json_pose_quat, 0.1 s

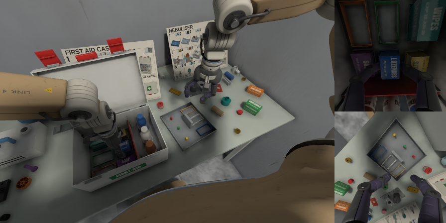R 377 -297 174, 0 0 -100, 65 76 0, 46, tips 0 -7 145, 0 56 147. L 357 63 42, 1 -3 -100, 100 1 1, 37, tips 0 26 146, 0 -27 146. Base. Camera 88 -30 565, 56 -23 -80, -38 -92 0
{"right": {"position": [0.377, -0.297, 0.174], "rotation": [0.001, -0.345, -0.939, 0.000], "gripper": 0.046, "thumb": [0.000, -0.007, 0.145], "index": [0.000, 0.056, 0.147]}, "left": {"position": [0.357, 0.063, 0.042], "rotation": [0.013, 0.705, 0.709, -0.006], "gripper": 0.037, "thumb": [0.000, 0.026, 0.146], "index": [0.000, -0.027, 0.146]}, "base": [0.000, 0.000, 0.000]}

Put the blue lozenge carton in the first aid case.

{"right": {"thumb": [0.000, -0.006, 0.146]}, "left": {"gripper": 0.040, "thumb": [0.000, 0.029, 0.146], "index": [0.000, -0.030, 0.146]}}
